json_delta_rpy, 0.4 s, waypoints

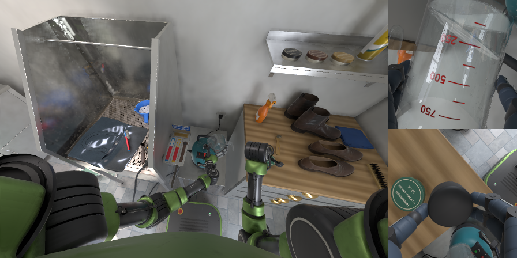R 366 -326 986, -11 -27 -96, -74 66 -10, 52, tips 0 -38 145, 12 31 146, -12 30 146. L 537 -129 835, 88 -46 -7, 38 79 -48, 113, tips 0 67 147, 12 -60 149, -12 -67 148. Base. Head 5 55. Camera 105 4 1650, 57 5 -82, 9 -100 0

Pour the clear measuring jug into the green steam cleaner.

{"right": {"position": {"x": 56.6, "y": 68.0, "z": -14.6}, "rotation": {"roll": 7.7, "pitch": -2.2, "yaw": 0.1}, "grip": 0.29, "thumb": {"thumb_x": 0.0, "thumb_y": 27.0, "thumb_z": -6.4}, "index": {"index_x": 0.0, "index_y": -24.4, "index_z": -7.6}, "middle": {"middle_x": 0.0, "middle_y": -21.9, "middle_z": -6.5}}, "left": {"position": {"x": -73.7, "y": 33.3, "z": 25.0}, "rotation": {"roll": 4.4, "pitch": -3.8, "yaw": -5.9}, "grip": 0.78, "thumb": {"thumb_x": 0.0, "thumb_y": -23.9, "thumb_z": 4.2}, "index": {"index_x": 0.0, "index_y": 29.1, "index_z": 1.0}, "middle": {"middle_x": 0.0, "middle_y": 10.5, "middle_z": 2.6}}, "base": {"forward": 0.0, "left": -0.1, "turn_left": 0.0}, "head": {"pan": -0.1, "tilt": 0.0}}
